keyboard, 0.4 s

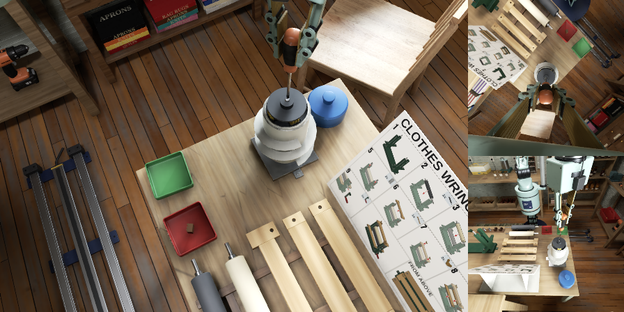R 54 596 478, 0 100 0, -86 0 50, 31. Camera 1034, -8 91 41, 100 8 0

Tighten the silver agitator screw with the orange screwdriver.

> a1 q35 x31
